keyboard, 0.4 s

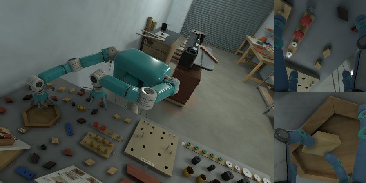R -525 847 661, 0 100 1, 12 1 -99, 27, tips 0 -20 111, 77 0 121, 0 20 111, -77 0 121. L -126 683 602, 0 100 0, -81 0 58, 126, tips 0 73 123, 73 0 123, 0 -73 123, -73 0 123. Base. Camera 893, 13 66 74, 98 -19 0

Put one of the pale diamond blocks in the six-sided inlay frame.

R> f10 w1 x15
